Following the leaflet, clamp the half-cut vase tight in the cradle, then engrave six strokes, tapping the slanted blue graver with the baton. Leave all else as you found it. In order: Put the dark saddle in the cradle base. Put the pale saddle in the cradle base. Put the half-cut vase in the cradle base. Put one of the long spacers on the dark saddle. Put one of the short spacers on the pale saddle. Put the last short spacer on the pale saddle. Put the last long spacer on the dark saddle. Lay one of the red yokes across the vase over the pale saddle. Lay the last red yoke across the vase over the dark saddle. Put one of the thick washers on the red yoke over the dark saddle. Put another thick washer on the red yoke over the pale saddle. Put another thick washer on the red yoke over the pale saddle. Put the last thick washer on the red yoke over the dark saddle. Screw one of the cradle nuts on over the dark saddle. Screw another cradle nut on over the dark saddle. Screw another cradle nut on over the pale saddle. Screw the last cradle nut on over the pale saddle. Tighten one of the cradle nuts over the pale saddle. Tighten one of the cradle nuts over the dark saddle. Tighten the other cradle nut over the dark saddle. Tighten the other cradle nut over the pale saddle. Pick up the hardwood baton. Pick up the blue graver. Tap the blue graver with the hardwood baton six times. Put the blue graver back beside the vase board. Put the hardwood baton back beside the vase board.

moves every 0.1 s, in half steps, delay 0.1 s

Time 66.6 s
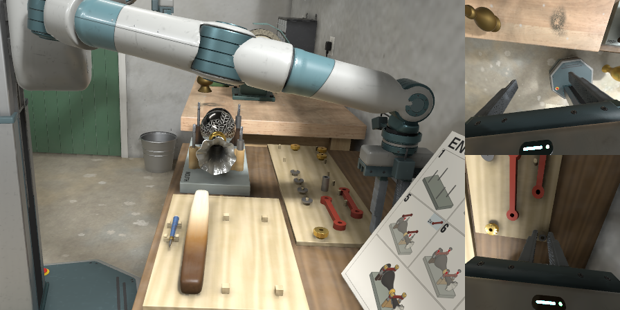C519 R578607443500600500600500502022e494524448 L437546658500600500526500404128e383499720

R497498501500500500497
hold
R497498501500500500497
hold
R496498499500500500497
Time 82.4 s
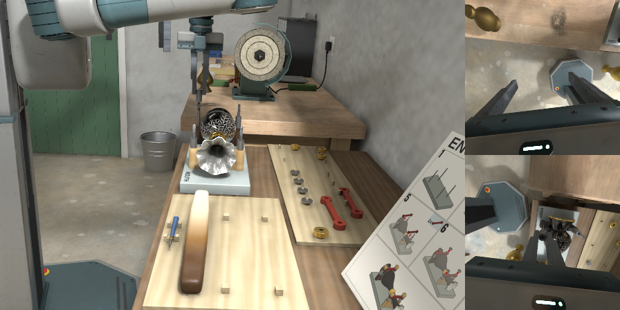C519 R476568570500600500600500502018e506495491 L437546658500600500526500404128e383499720

R499524497
R499540497
R499556497
R499566497
R499566497
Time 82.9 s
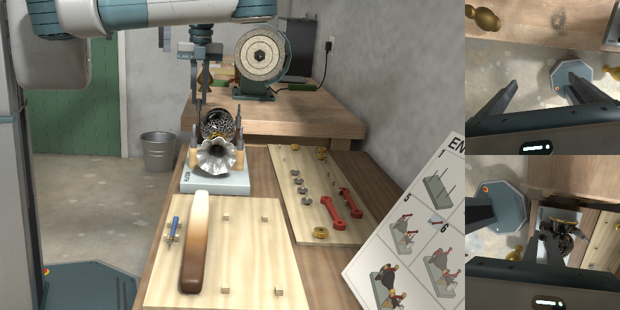C519 R476578570500600500600500502018e507501491 L437546658500600500526500404128e383499720

R499556497
R499540497
R499522497
hold
hold
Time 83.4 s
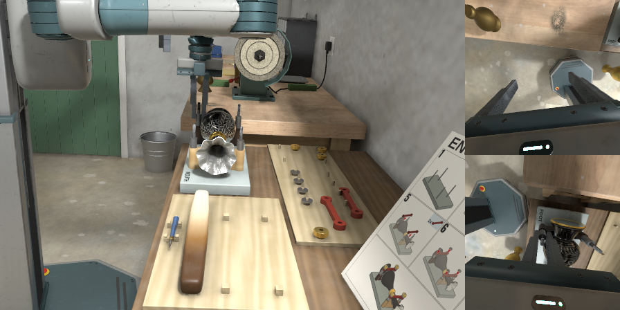C519 R476586570500600500600500502018e508508492 L437546658500600500526500404128e383499720

hold
R499498497500500500505
hold
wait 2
R498496499
R498478499e499482502
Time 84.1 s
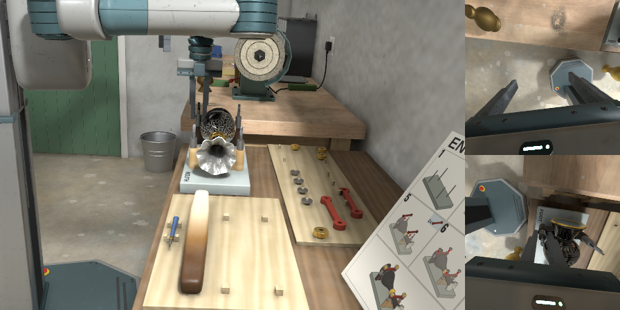C519 R476586570500600500600500502023e508508492 L437546658500600500526500404128e383499720

R499454497e497462495
R499418497
R503400490
R524412464
R552446433500500500517
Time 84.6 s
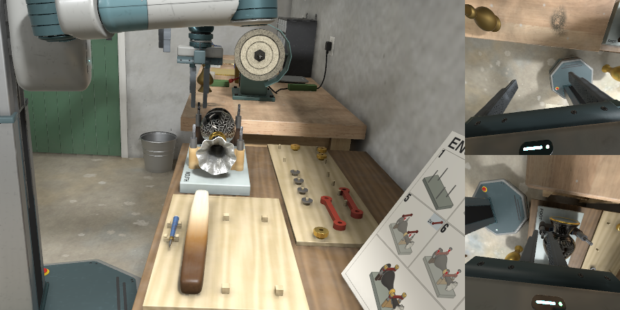C519 R477573569500600500600500502023e506497489 L437546658500600500526500404128e383499720

R572478408
R582496396e475510376
R584502393
R584504393
R581504394
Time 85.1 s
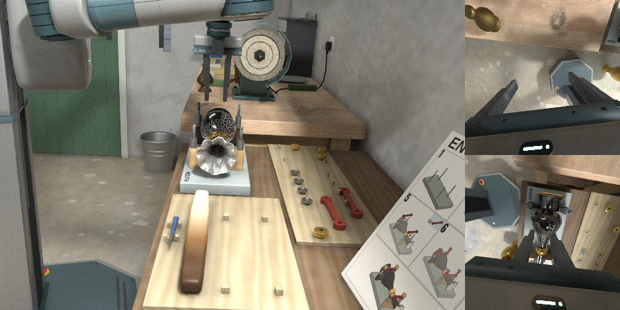C519 R493569550500600501600500502040e500498462 L437546658500600500526500404128e383499720

R583506395
R584506393e457514408
R584506393e457512419
R584506393e457510425
R583508395
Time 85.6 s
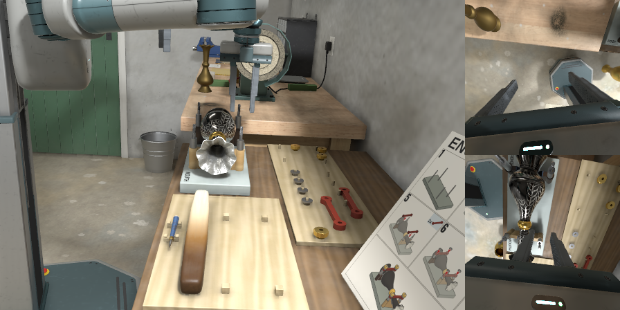C519 R513570525500600501600500502040e491502442 L437546658500600500526500404128e383499720

R582518396
R582530398
R579542400
R578550403
R575552405499498497500
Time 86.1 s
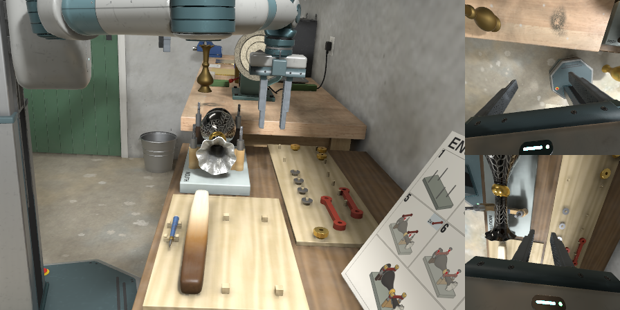C519 R529576505499600501600501502040e484507432 L437546658500600500526500404128e383498720

R575554405
R575554405e492520491
R575554405e499518497
R575552407e503516503
R572550410
